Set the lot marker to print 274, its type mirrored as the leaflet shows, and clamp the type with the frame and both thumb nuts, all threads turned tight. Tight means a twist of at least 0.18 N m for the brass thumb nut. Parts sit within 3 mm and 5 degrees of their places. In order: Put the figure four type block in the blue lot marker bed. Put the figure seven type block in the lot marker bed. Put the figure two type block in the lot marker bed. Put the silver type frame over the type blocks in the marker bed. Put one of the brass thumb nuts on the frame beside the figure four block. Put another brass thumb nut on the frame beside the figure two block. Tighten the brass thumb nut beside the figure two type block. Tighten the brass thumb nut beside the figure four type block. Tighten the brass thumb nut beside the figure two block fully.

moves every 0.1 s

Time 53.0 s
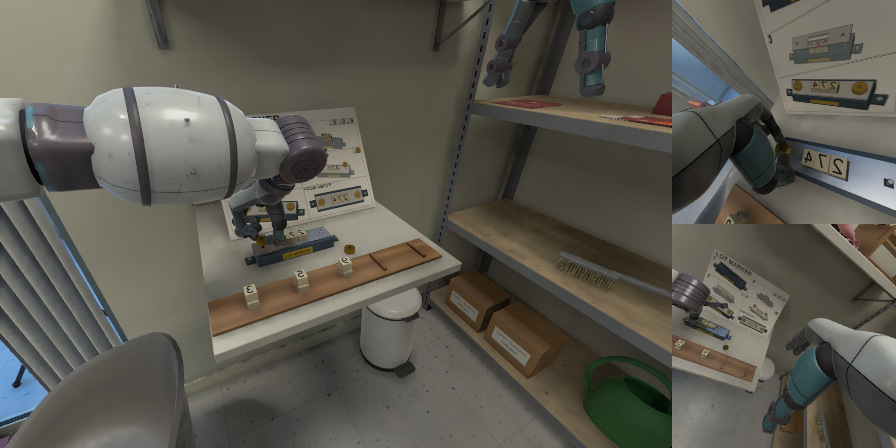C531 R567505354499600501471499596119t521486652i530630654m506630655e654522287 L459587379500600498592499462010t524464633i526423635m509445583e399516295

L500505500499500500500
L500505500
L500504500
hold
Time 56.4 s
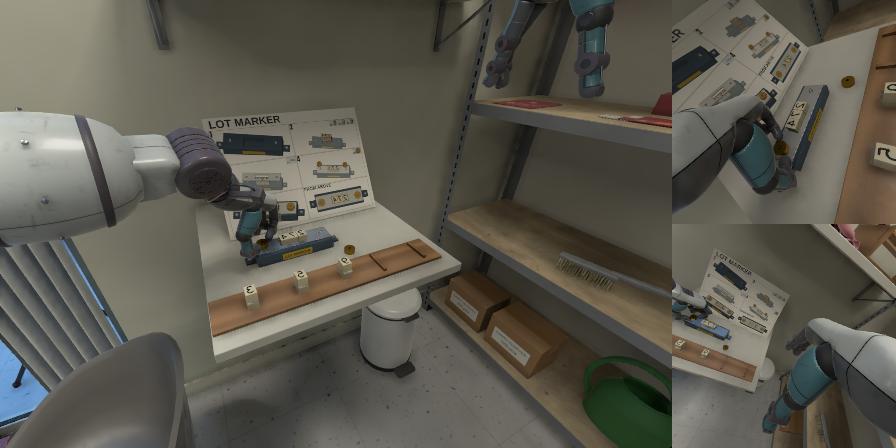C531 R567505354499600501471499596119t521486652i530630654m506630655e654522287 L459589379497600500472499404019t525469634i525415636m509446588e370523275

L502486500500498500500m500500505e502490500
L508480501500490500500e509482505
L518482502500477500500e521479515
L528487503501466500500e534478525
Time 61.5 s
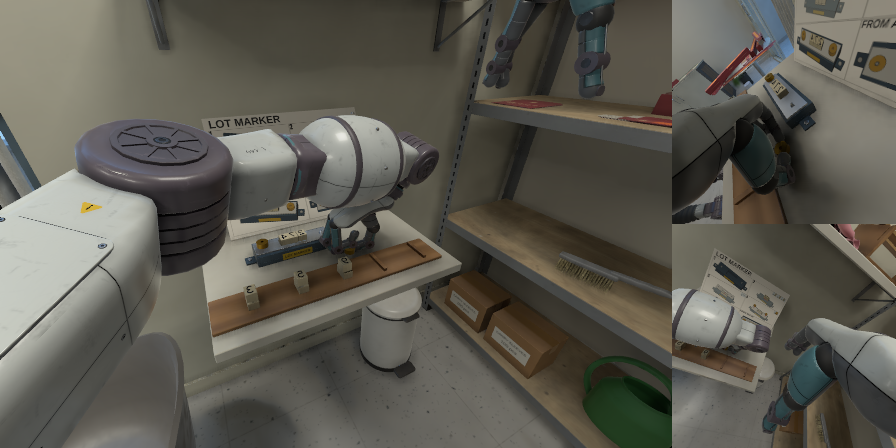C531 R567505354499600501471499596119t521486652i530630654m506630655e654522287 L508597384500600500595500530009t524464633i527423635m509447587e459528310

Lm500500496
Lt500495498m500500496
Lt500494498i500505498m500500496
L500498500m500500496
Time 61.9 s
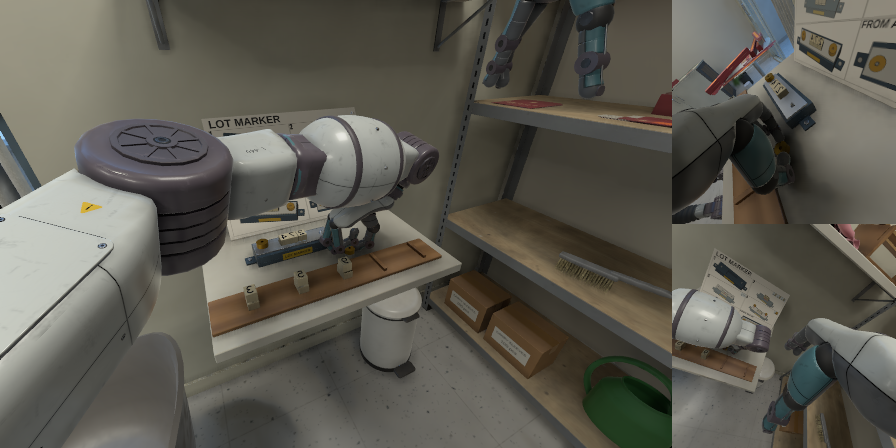C531 R567505354499600501471499596119t521486652i530630654m506630655e654522287 L508597384500600500595500530008t524463633i526423635m509447582e459528310

L500491500e501491499
L499481500m500499498e501483498
L498469501500502500500e501475497
L496462502500504500500e499471496
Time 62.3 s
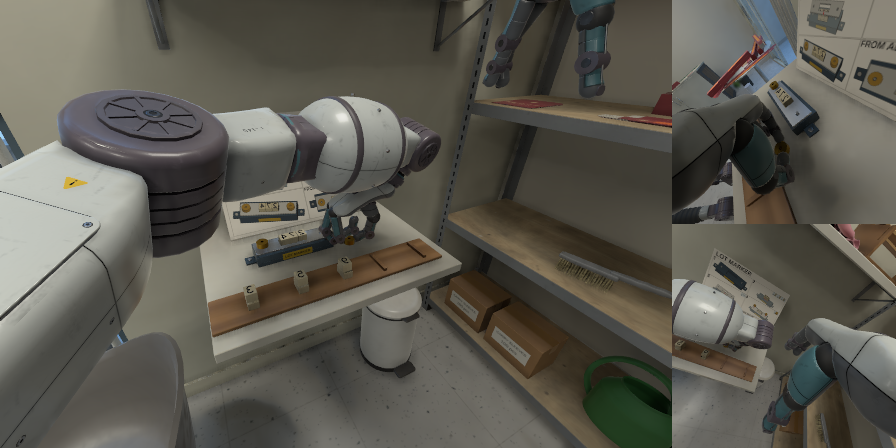C531 R567505354499600501471499596119t521486652i530630654m506630655e654522287 L508589384500600500596500529009t524463633i526423635m509446579e460522309

L492469504500510500500t502495498m500498499e489478497
L487482507499515500500e480490498
Re500500500 L483494509499518500500e473501500
L483498510500519500500e470504499
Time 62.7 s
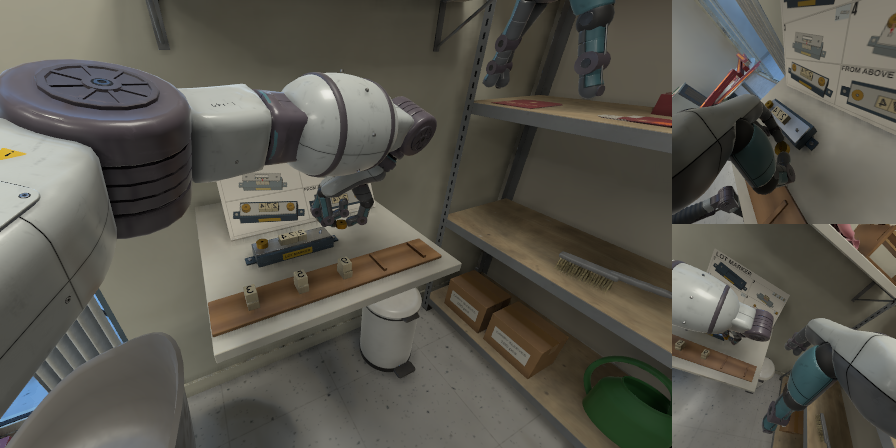C531 R567505354499600501471499596119t521486652i530630654m506630655e654522287 L503582387500600499599500512010t525463633i526423635m509444578e453517309

L484500509500519500500
L484500508500519499500
L483500508500519500500e469500496
Re499503502 L483502508501519500500e468507497
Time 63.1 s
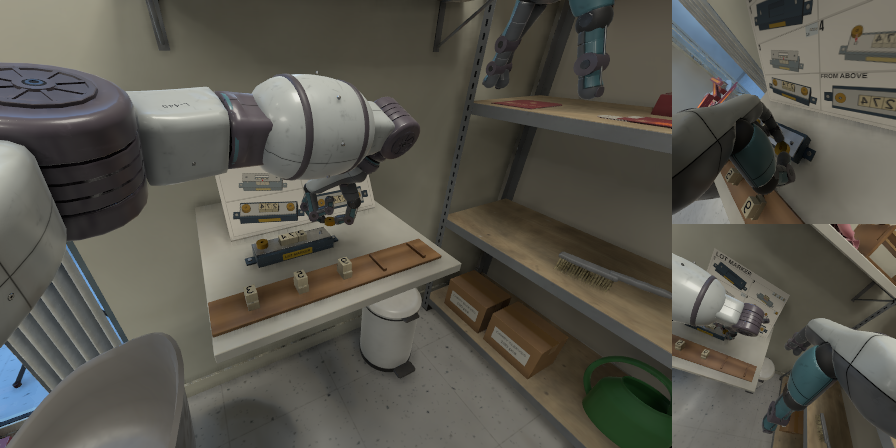C531 R567505354499600501471499596119t521486652i530630654m506630655e654522287 L496582391500600499598500481010t525463633i526423635m509444578e442516308

L484505509501518499500e470506497
L486507509501517499500e475495495
L490510505500511500500
L496511501500505500500
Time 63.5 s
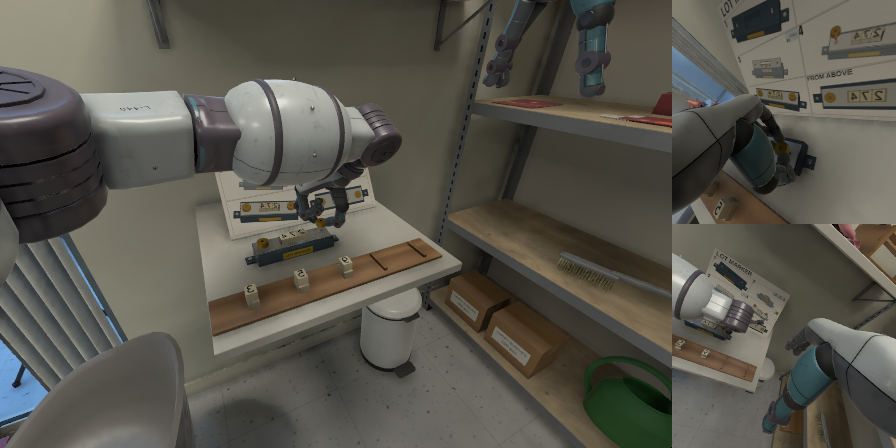C531 R567505353500600501471499596119t521486652i530630654m506630655e654522288 L491584393500600500593500463010t525463633i526423635m509444578e433517307

L500508501
hold
hold
hold
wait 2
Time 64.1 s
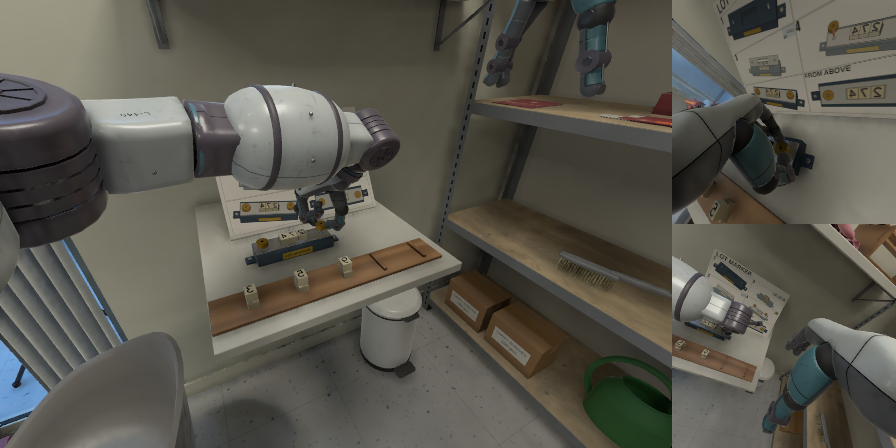C531 R567504353499600501471499596119t521486652i530630654m506630655e654522288 L491586393500600500593500462010t525463633i526423635m509444578e432518307

hold
L499501500
L499502499500501500500
L499504499
L500504500
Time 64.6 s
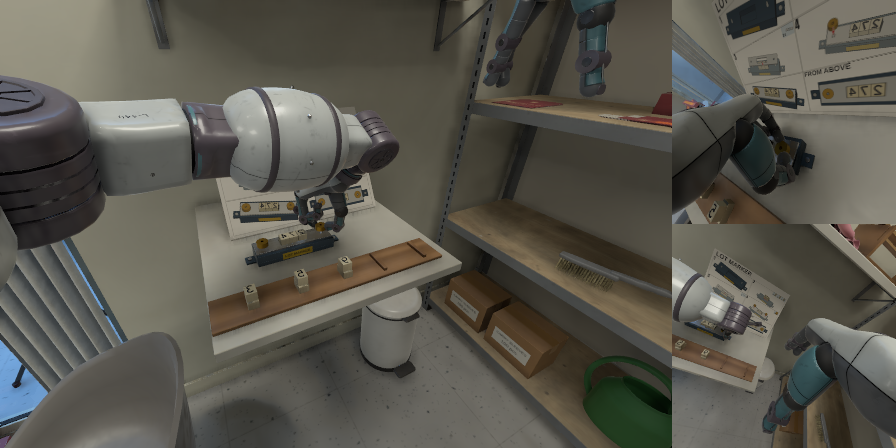C531 R567504353499600501471499596119t521486652i530630654m506630655e654522288 L491587393500600500592500462010t525463633i526423635m509444578e431518307

L500505500
L500504500
L500503500
L500501500
hold
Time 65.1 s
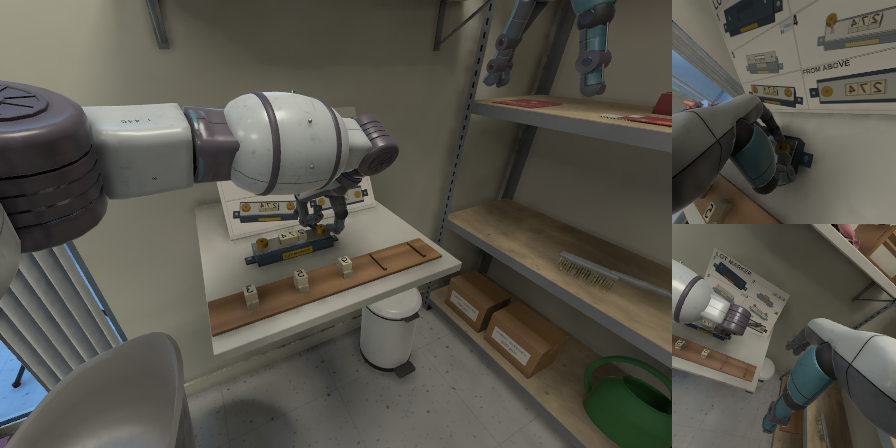C531 R567504353499600501471499596119t521486652i530630654m506630655e654522288 L491589393500600500592500462010t525463633i526423635m509444578e431519307

hold
L500501500500516500500e484494495
L499501500500533500500
L499500500500542500500e458492487
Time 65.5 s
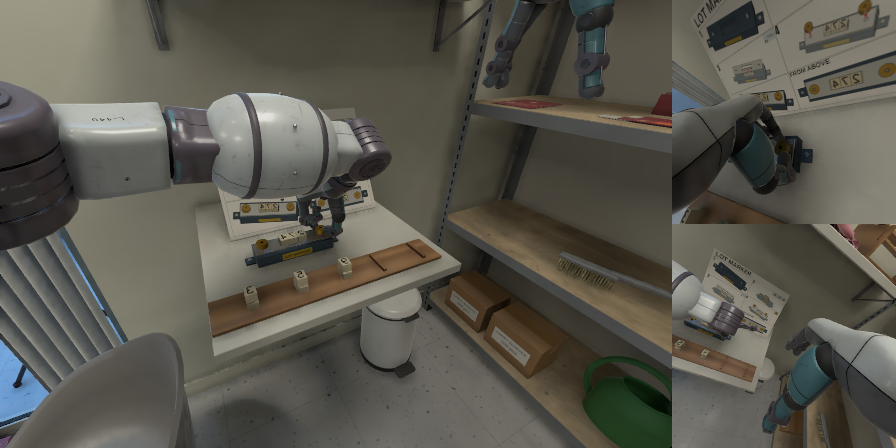C531 R567505354499600501471499596119t521486652i530630654m506630655e654522288 L490589394499600500578500437010t525463632i526422635m509444578e426518305

L499501500500542499500
L500501500500542499500e456498484
L500501500500542499500
L500500500500543499500e460506484
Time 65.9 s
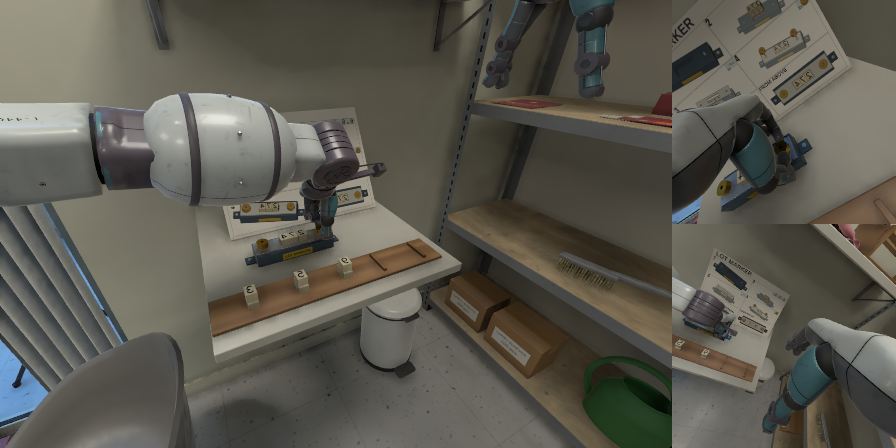C531 R567505354499600501471499596119t521486652i530630654m506630655e654522288 L490589394498600500531500405010t526463632i526422635m509444578e410517300

L500501500500543498500
L501501500500543498500e467513486
L501501500500540498500
L501500500501526498500
